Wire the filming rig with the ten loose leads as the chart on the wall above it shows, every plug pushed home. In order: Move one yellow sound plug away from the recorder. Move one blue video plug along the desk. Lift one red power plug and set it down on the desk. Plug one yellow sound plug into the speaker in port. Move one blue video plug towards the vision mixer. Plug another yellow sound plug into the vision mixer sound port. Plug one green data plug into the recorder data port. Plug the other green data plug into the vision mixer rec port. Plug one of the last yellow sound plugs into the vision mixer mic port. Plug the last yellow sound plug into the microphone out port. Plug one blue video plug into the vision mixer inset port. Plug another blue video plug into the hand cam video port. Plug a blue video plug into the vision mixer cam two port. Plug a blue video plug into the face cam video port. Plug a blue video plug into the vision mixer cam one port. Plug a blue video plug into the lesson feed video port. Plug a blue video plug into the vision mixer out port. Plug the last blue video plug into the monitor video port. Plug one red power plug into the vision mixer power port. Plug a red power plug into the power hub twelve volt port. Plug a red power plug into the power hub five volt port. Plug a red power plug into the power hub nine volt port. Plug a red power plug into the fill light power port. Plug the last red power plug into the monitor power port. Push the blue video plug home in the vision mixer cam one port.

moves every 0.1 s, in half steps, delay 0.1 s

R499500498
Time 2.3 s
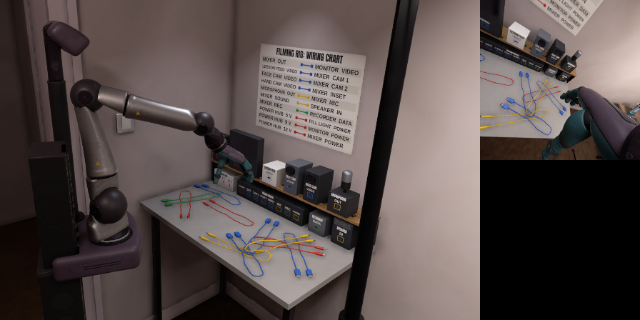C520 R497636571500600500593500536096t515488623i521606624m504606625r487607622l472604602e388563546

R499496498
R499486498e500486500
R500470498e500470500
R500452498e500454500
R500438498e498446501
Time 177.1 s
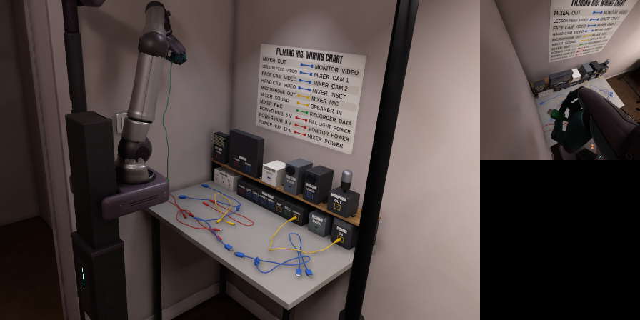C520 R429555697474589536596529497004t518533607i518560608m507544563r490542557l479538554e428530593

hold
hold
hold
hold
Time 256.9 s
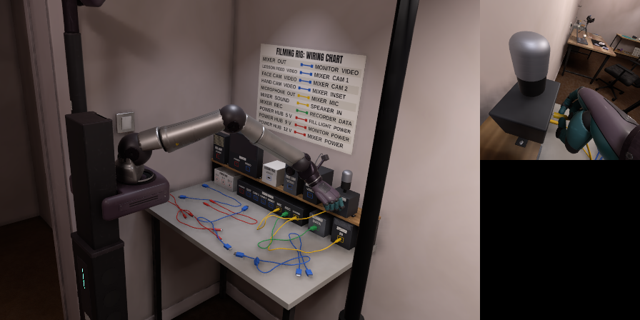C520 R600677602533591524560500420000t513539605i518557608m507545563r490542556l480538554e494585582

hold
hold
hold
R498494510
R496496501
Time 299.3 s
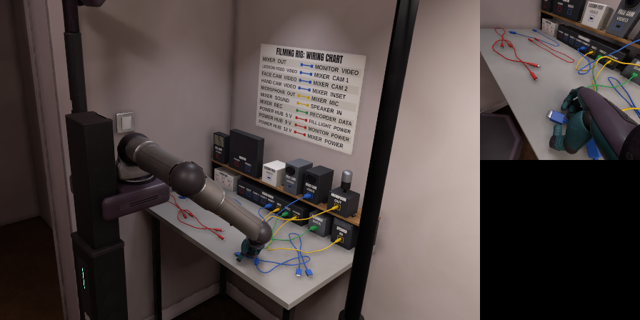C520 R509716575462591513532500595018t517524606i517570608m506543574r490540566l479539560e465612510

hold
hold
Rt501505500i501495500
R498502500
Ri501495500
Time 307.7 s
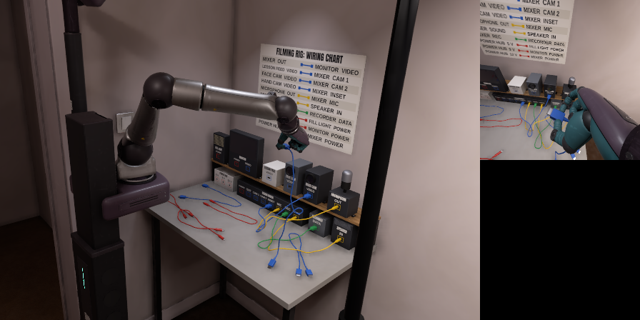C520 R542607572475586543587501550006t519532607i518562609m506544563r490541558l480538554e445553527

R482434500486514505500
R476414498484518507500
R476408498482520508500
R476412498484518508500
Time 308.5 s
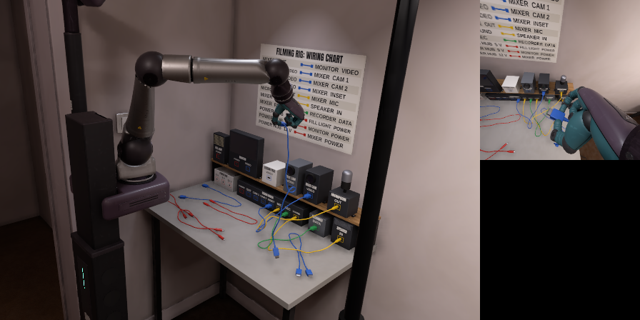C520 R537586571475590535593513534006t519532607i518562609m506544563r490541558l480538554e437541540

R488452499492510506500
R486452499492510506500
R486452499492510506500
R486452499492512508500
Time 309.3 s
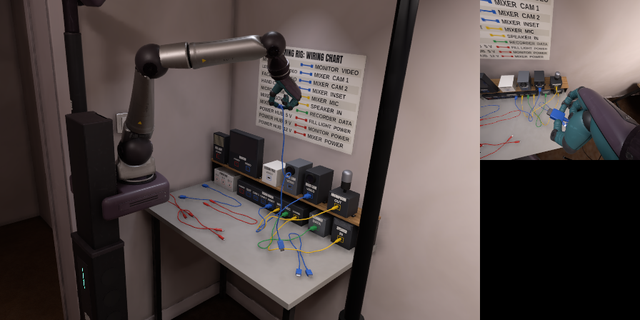C520 R533572572471591530595523520006t519532607i518562609m506544563r490541558l480538554e435536548

R471440536488534518500
R469442546487538520500
R469452552487540520500
R470466559490540518500
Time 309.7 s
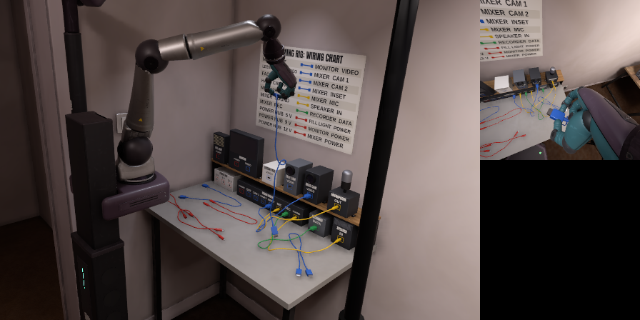C520 R529563577469590530595532501006t519532607i518562609m506544563r490541558l480538554e434534555

R471482561492538515500
R473494563495536513500
R475502564495534511500
R477506564497534512500
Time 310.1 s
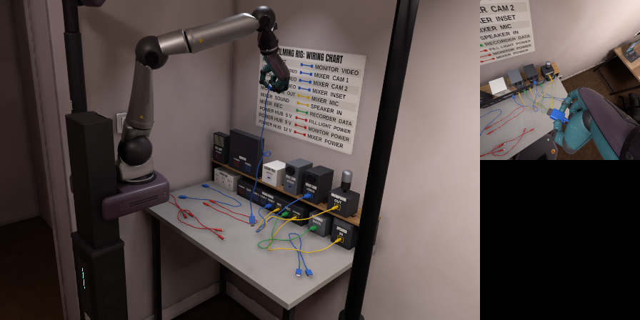C520 R525560587468589533590540481006t519532607i518562609m506544563r490541558l480538554e432532562

R479508565497534512500
R477510562497534512500
R477512564499532512500
R477516562499532512500
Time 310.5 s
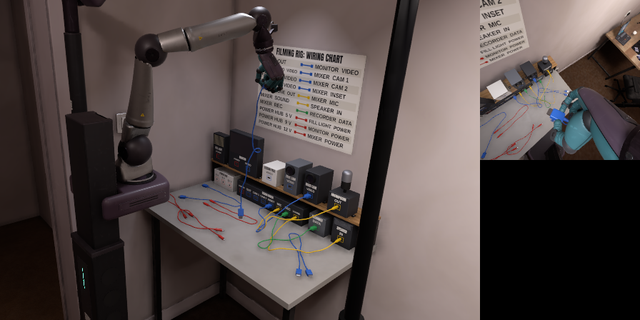C520 R522562597469587537582545464006t519532607i518562609m506544563r490541558l480538554e431531567

R478526560499532512500
R479536555500530510500
R480544549500526508500
R485548540500522508500e495498503
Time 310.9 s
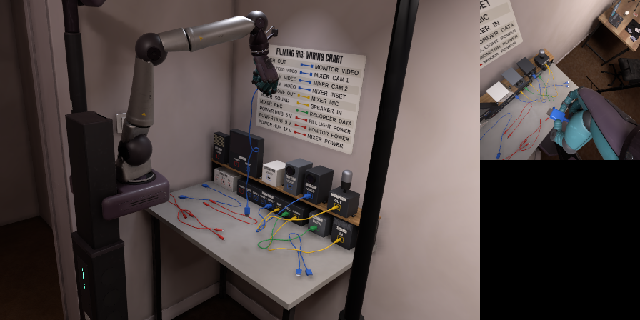C520 R519566607470586542572549451006t519532607i518562609m506544563r490541558l480538554e431530570

R489550530501518506500e498500501
R491552522501512504500e496500501
R487558522500508498500e480496508
R481568530498506491500
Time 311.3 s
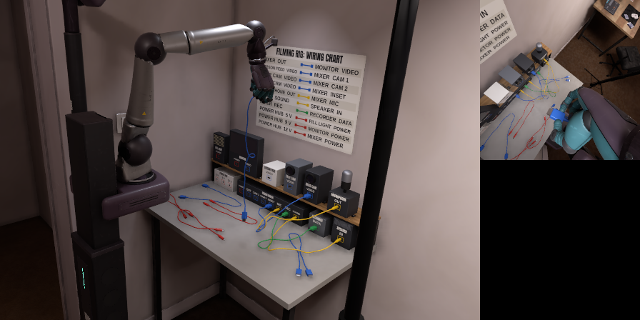C520 R517574612471584545566552445006t519532607i518562609m506544563r490541558l480538554e430530570

R466590548492506480500
R453612569488508471500
R438634588484510461500
R429648602481514457500
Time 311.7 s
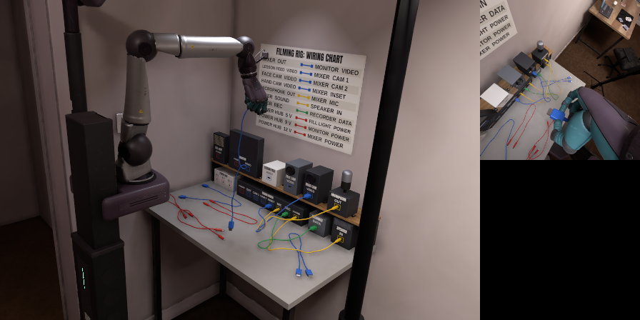C520 R513588620482589543568543441006t519532607i518562609m506544563r490541558l480538554e422528574

R426654606482514455500
R426654606482516455500
R433654603483514457500
R440656599485514458500e672532528
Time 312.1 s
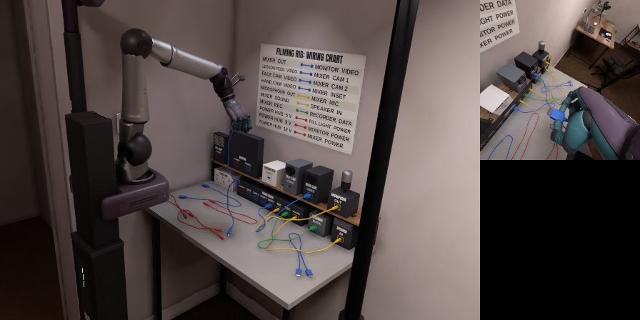C520 R503613635506594533570520431006t519532607i518562609m506544563r490541558l480538554e417528578

R459664589490510463500e697554563
R481674574495508470500e696574593
R496654551e655576594
R505620530500500490500e606562572
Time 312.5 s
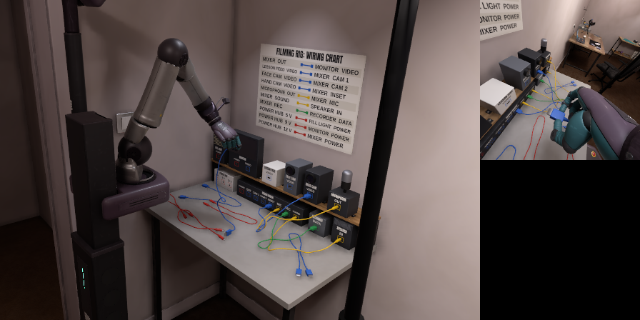C520 R498638648524593526568503427006t519532607i518562608m506544563r490541558l480538554e445534584

R509582512e567546549
R510562502e548536532
R512554501502498499500
R512554501
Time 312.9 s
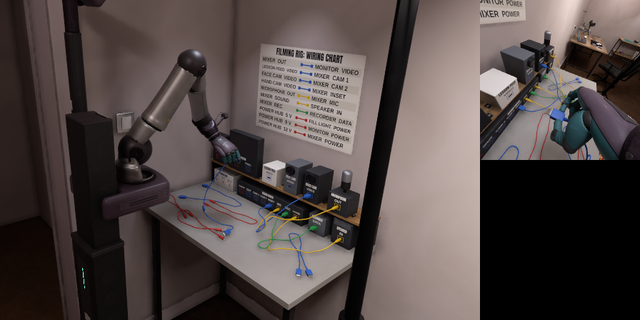C520 R499652651527593526568501427006t519532607i518562609m506544563r490541558l480538554e459543594

R512556503e515522541
R510556500e466500574
R510552500e420484606
R508544500e392482620
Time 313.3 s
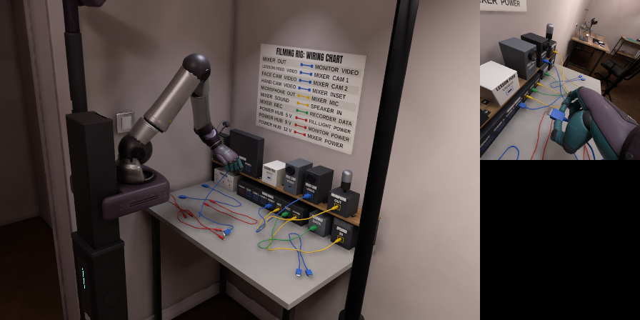C520 R501662652527593527569501427006t519532607i518562609m506544563r490541558l480538554e462546600

R510536502e388492618
R512534501502500500500e398506610
R514534501502498499500e413518601
R515536499e425528593
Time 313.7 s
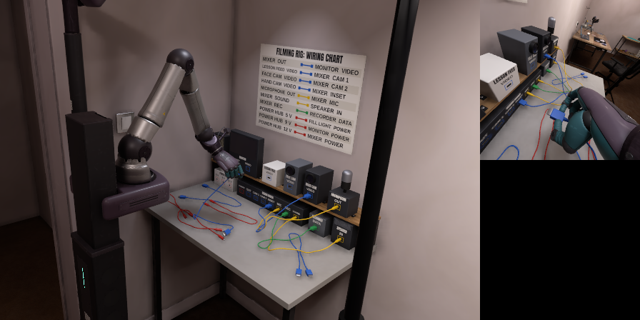C520 R502669652526593527569502428006t519532607i518562609m506544563r490541558l480538554e446545618

R513538499e437536586
R513538499e444542579
R510540500e452546575
R521568507502498500500e454580598
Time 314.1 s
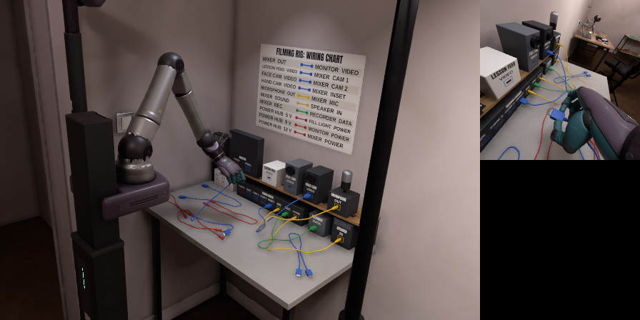C520 R504675653527592528570502428006t519532607i518562609m506544563r490541558l480538554e436549632

R537610517e457634630
R560642535e474676638
R578652553502496499500e501690617
R584634563e528670581
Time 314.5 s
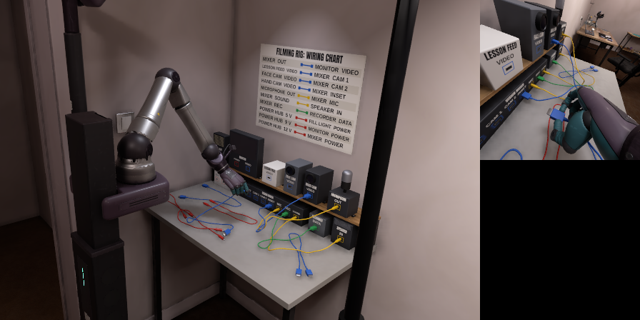C520 R510692656526592529570503429006t519532607i518562609m506544563r490541558l480538554e430566650

R580610562e544638547
R564580552e544598525
R545550537e534568512
R526526522
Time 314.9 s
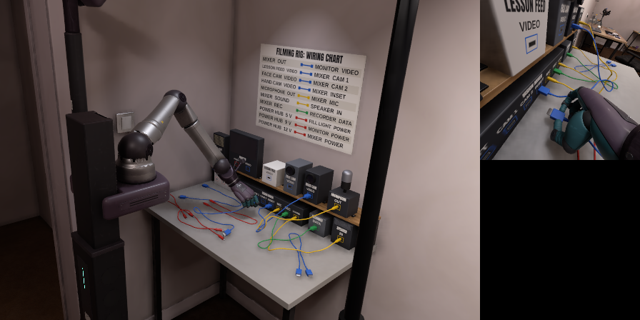C520 R522709666526592530571503430006t519532607i518562609m506544563r490541558l480538554e435589660

hold
hold
R502500499
hold
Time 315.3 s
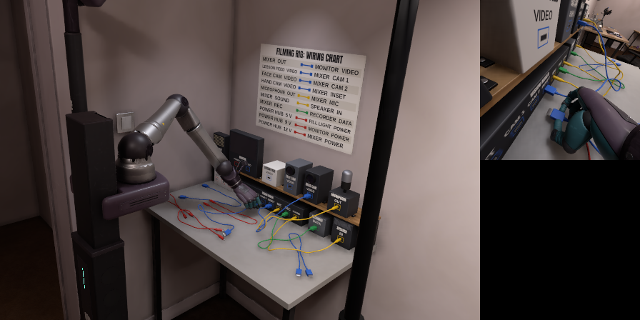C520 R525711668526592530571503430006t519532607i518562609m506544563r490541558l480538554e437594661

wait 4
R501498496
hold
hold
R508498502502500499500
R514496509
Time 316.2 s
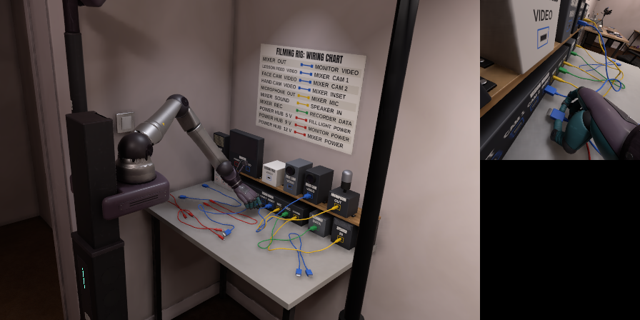C520 R525711668526592530571503430006t519532607i518562609m506544563r490541558l480538554e437594661

R526496520505500497500
R532496528507500497500
R531498526507502497500
R526498522
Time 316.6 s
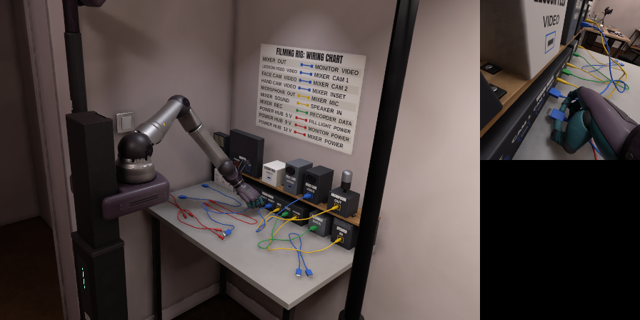C520 R528711671527591532571503430006t519532607i518562609m506544563r490541558l480538554e439595660

R517496514505504497500
R510496509
hold
R503498503502502499500
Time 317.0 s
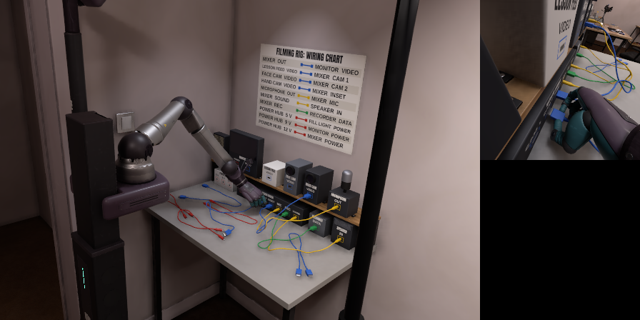C520 R531710674529590533570504429006t519532607i518562609m506544563r490541558l480538554e441596660

R504498501
hold
hold
R503496503502506499500
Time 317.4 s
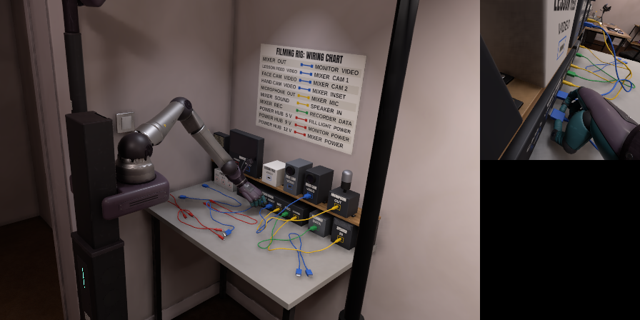C520 R531710674530589534569504428006t519532607i518562609m506544563r490541558l480538554e441596660

R505496505505512497500
R508496510505518497500
R513494515505518497500
R514492518504516499500
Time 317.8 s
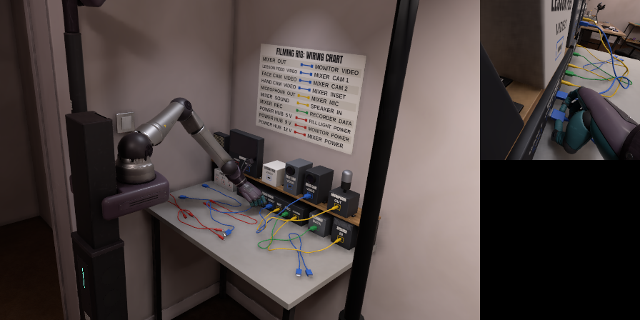C520 R532710674533589533564504424006t517532607i518562609m506544563r490541558l480538554e441597660

R516492518
R515492516
R511492513
hold
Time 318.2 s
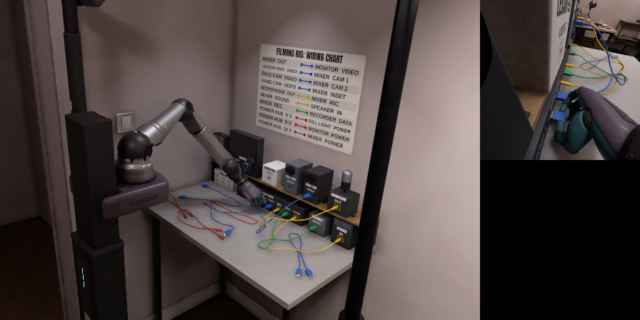C520 R533710675535588531560505420006t514533606i518563609m506544563r490541558l480538554e443598660

R506494510
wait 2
R506494510
R508494510
hold
R506494510
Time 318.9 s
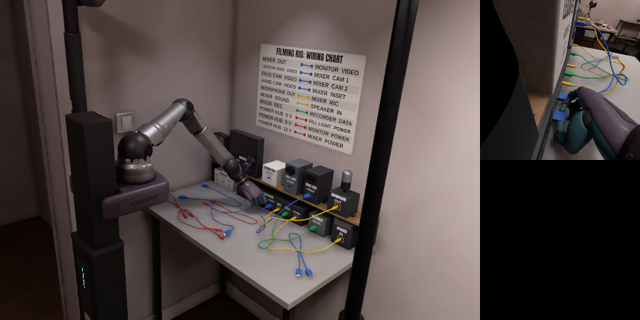C520 R534710676535588531560505420006t514533606i518563609m506544563r490541558l480538554e443598660

R503496503500500498500
R499498496
R497500493500500500500
R496500491
hold
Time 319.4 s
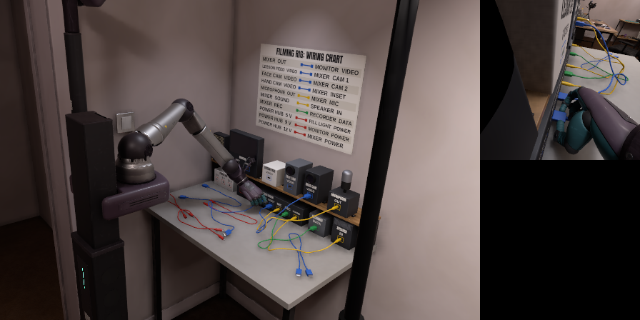C520 R534710676536588532559505420006t514533606i518563609m506544563r490541558l480538554e442598660

hold
hold
Rt505521487i504477485l500499500
Rt501508496i501491496l500499500
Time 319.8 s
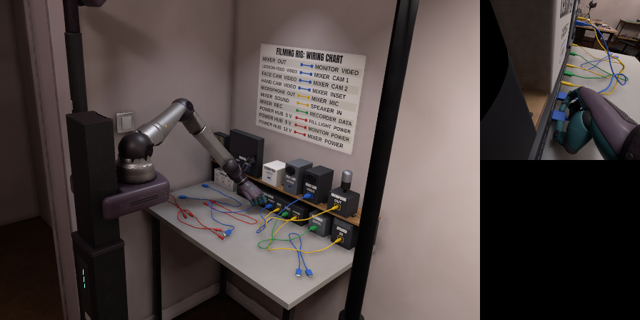C520 R533710676535588532560505420006t515532607i519562609m506544563r490541558l479538554e442598660

Rt499499500i500501500l500501500
Rt499497501i500504500l500501500
Rt499496500i500505500
hold
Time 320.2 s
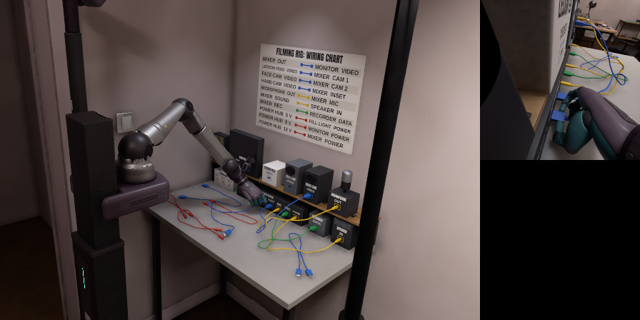C520 R533710675535588531559505420009t515530607i519564609m506544563r490541558l479539554e442598660

Rt500499499
Ri499503500
Ri499504501
hold
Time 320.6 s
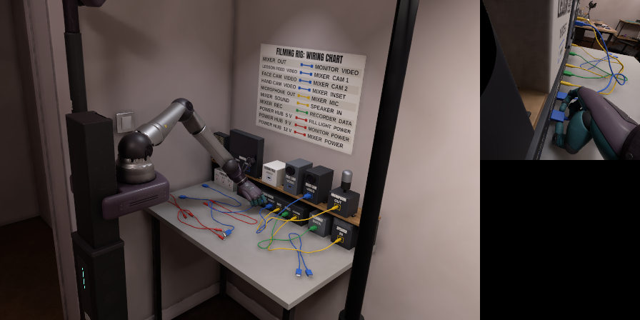C520 R533710675535588531559505420011t515528606i519565608m506544563r490541558l479538554e442598660

hold
Ri500504501
R501498494
R498494491
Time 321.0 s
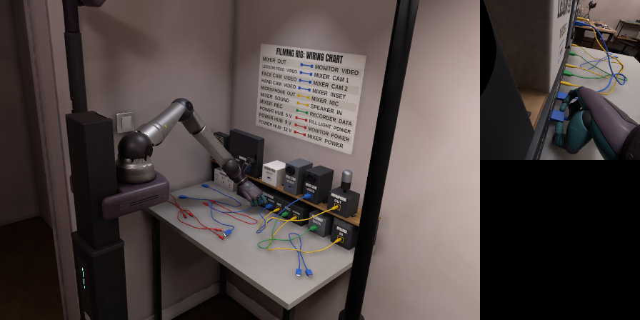C520 R533710675535588531559505420012t515528606i518566609m506544563r490541558l479538554e442598660

R491486486
R481474477
R466460461501494506500
R453446446501484515500i499501500m500500501r500500501l501500501
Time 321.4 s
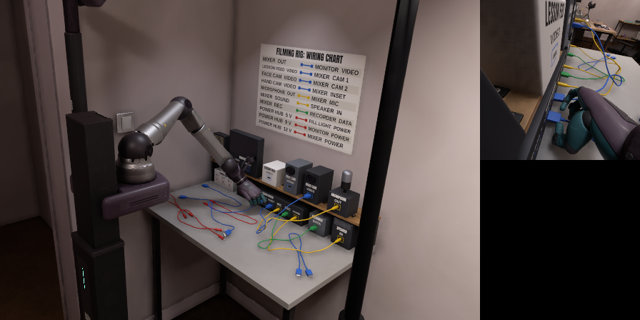C520 R531708673535588531559505420013t515528606i518569610m506544563r490541558l479538554e441596660

R445440428497468530500t501500500i499498499m500499505r500498503l501500502
R442440414495450546500t502500500i500497498m500500506r500499506
R445440411490438559500t502500500m500500506l500500502e626336339
R450442414486430567500i500498499m500500506l500500502e647356302
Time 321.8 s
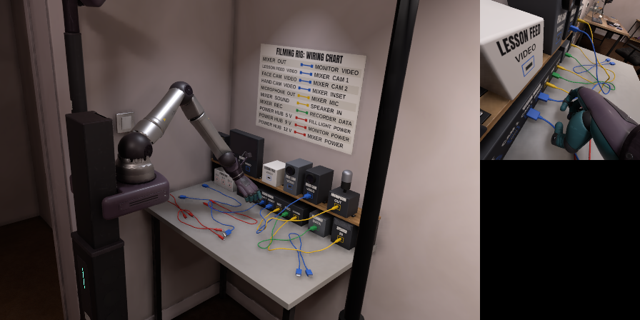C520 R522700663515593534570514430012t516528606i518567608m506544568r491540562l479538556e442579653

R456444424485424564500t501500500r500500502e636392296
R464450434482416558500m500500503r500500502l500500502
R474460447484410543500
R483472459485402529500m500500501r500500502
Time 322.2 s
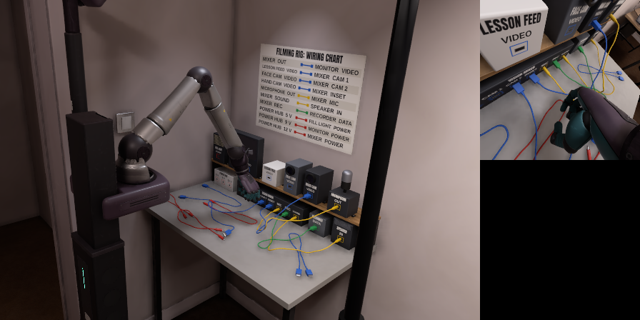C520 R514692650472593522585535459011t517528606i518566608m506544573r491540565l479538558e463560625

R491482469490396516500l500501501
R496492474494392507500
R499496477500392502500
R497498479500390500500
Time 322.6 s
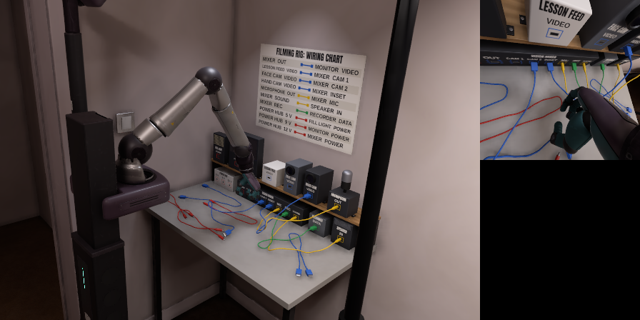C520 R512690645458591496590542507011t517528606i518566608m506544574r491540566l479539559e472558607

R497498479500390500500e550524403
R495498478500390500500
R497498479500390500500
R495498478502392500500
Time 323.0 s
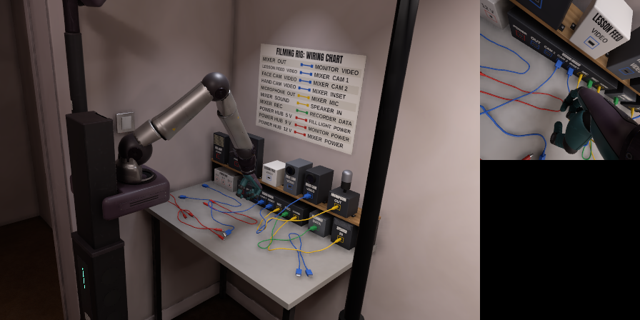C520 R511690641467590473571543556011t517528606i518566608m506544574r491540566l479539559e479560593

R495498476502392500500
R493500476502392500500
R492502471505392503500
R489510467512394509500e536584389
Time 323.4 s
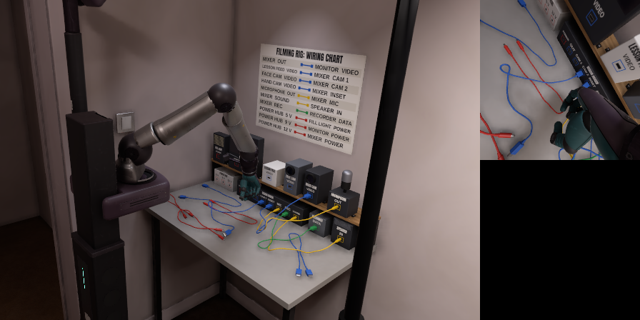C520 R511690637487591460529542586011t517528606i518566608m506544574r491540566l479539559e485567579

R485520459519398517500e537608377
R481532450526404529500
R480540446527412541500
R476548443525416551500
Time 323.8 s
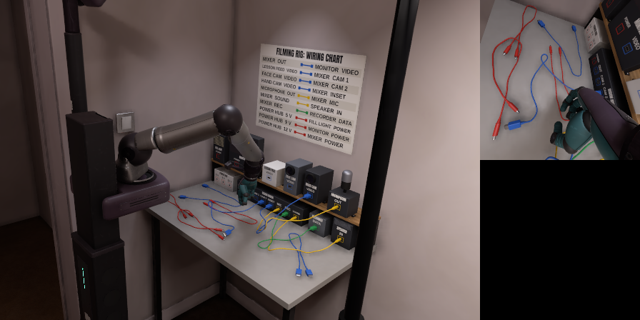C520 R510693631498593464476534591011t517528606i518566608m506544574r491540566l479539559e491581561

R476552445522422556500
R475552449515428557500
R478546454509440551500
R482536465503454540500
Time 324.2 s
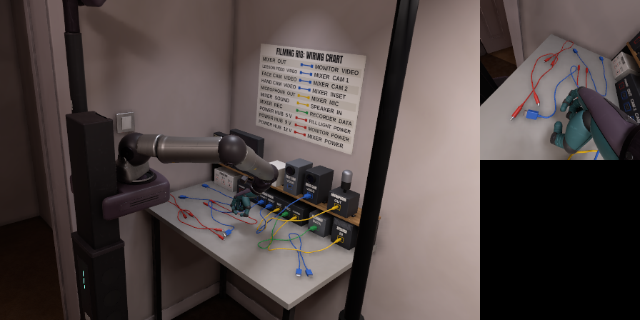C520 R506701622484595472434511575011t517528606i518566608m506544574r491540566l479539559e495604553

R487524476498468526500
hold
R495506495498490508500
hold
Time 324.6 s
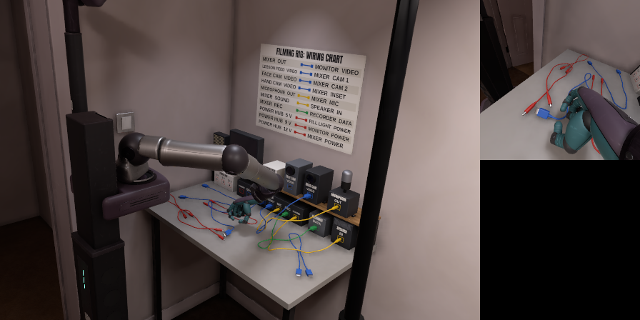C520 R504705619476592468422501562011t517528606i518566608m506544574r491540566l479539559e497613558

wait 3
R498498500
hold
R496498501
hold
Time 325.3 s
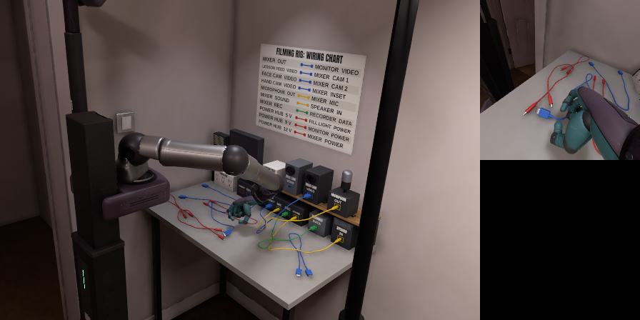C520 R504705618475591468421500561011t517528606i518566608m506544574r491540566l479539559e497614559

hold
hold
R494506501t500496500i500503500e501508496
R490516500t500495500i500504500e499512496
R482532500e499522498
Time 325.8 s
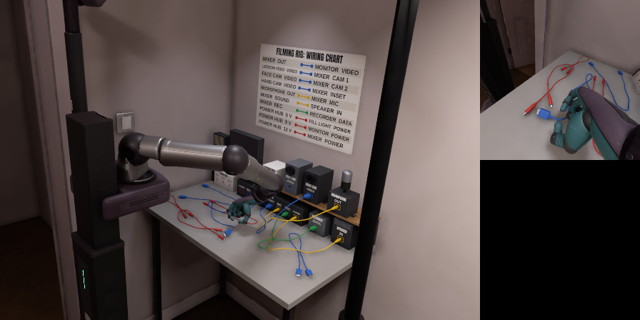C520 R503705619475591468421500561012t517528606i518566608m506544574r491540566l479539559e497614559

R475546500e500526502
R474550498e500528502
R476550496e498528500
R479538491i499500500e496522491
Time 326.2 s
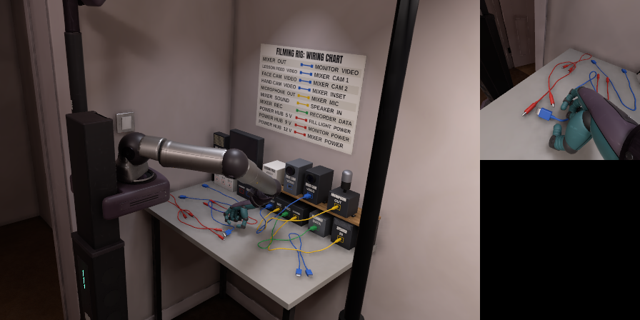C520 R501711619475591468421500561018t517524606i517570608m506544574r491540566l479539559e497618559

R479526485
R480516479
R481506477
R484502480
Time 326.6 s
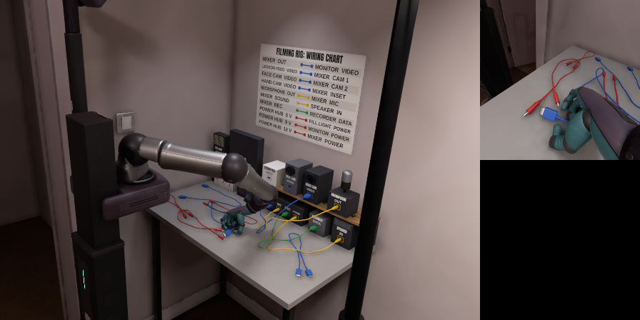C520 R497717617475591468421500561018t517524606i517570608m506544574r491540566l479539559e497621558

R487500485
hold
hold
hold
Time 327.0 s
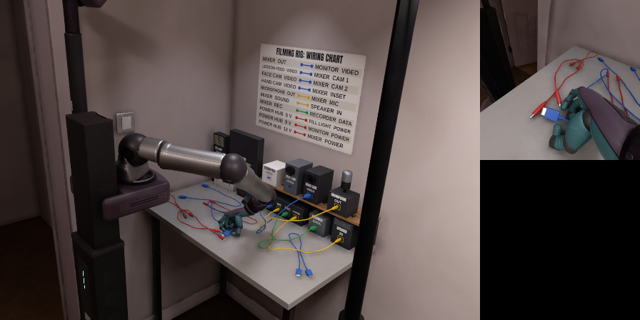C520 R496717614475591468421500561018t517524606i517570608m506544574r491540566l479539559e496620555

hold
Rt500501500i500499500
Rt500505500i501495500
hold
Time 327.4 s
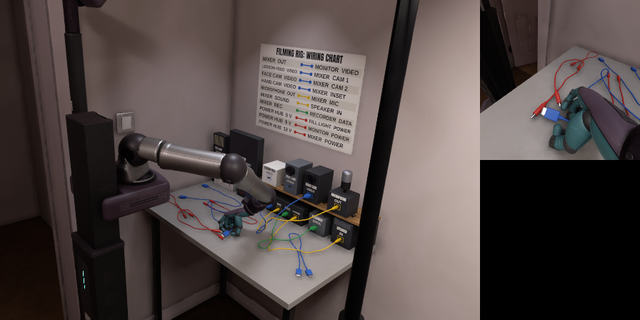C520 R496717614475591468421500561018t517524606i517570608m506544574r491540566l479539559e496620555

Ri501495500
Rt500502500i500495500
Ri500495500
Rt500502500i500495500
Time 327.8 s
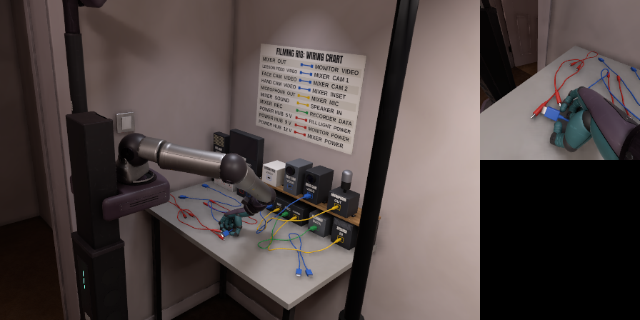C520 R496717614475591468421500561010t517529606i518564608m506544574r491540566l479539559e496620555

Rt500503500i500495500
Rt500504500i500495500
R498500500t500504500i500495500
R498502500t501504500i501495500
